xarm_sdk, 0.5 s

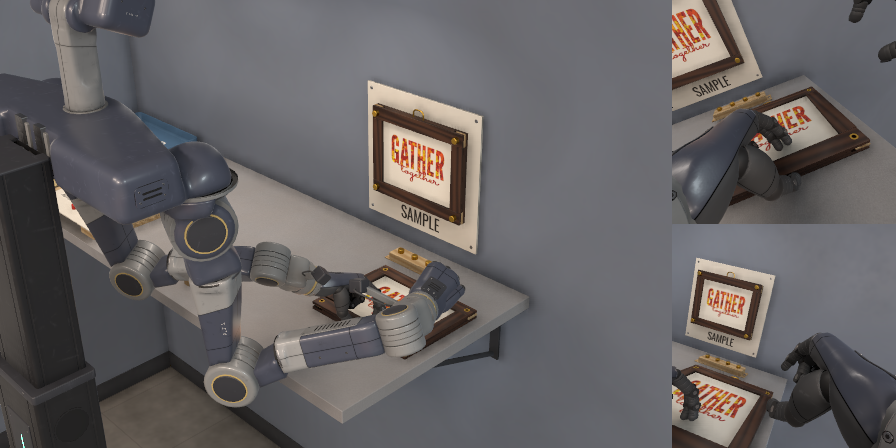R 473 -330 1062, 54 50 -68, 79 0 62, 27, tips 15 17 124, 15 76 125, 6 43 74, -10 40 66, -21 39 60. L 453 -189 945, 23 -37 -90, -97 -2 -24, 39, tips 15 -20 125, 24 -73 126, 7 -74 125, -10 -40 66, -21 -40 59. Base. Camera -626 -1316 1964, 59 66 -46, 74 -68 -3
right.set_servo_cartesian([473.5, -330.0, 1062.5, 137.8, -23.3, 109.5])
right.set_gripper_position(241)
right.move_thumb(15.0, 17.4, 124.2)
right.move_index(15.4, 76.0, 125.4)
right.move_middle(6.2, 43.3, 74.2)
right.move_ring(-9.7, 39.8, 65.7)
right.move_little(-21.1, 38.9, 60.1)
left.set_servo_cartesian([452.8, -189.2, 944.7, -165.1, -21.6, -94.5])
left.set_gripper_position(341)
left.move_thumb(15.1, -20.0, 124.6)
left.move_index(24.1, -73.4, 125.6)
left.move_middle(6.6, -73.6, 125.0)
left.move_ring(-10.1, -40.2, 66.0)
left.move_little(-21.3, -39.6, 58.9)
base.move(0.0, 0.0, 0.0)

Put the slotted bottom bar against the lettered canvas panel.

right.set_servo_cartesian([473.4, -330.2, 1062.4, 137.8, -23.3, 109.5])
right.set_gripper_position(240)
right.move_thumb(15.6, 17.1, 124.2)
right.move_index(15.3, 76.2, 125.4)
right.move_middle(6.2, 43.3, 73.6)
right.move_ring(-9.7, 39.7, 65.7)
right.move_little(-20.9, 39.0, 60.2)
left.set_servo_cartesian([459.5, -189.3, 945.5, -165.1, -21.6, -94.5])
left.set_gripper_position(337)
left.move_thumb(15.2, -20.2, 124.6)
left.move_index(24.1, -73.5, 125.6)
left.move_middle(6.7, -74.0, 125.1)
left.move_little(-21.0, -39.6, 59.0)
base.move(0.0, 0.1, 0.0)
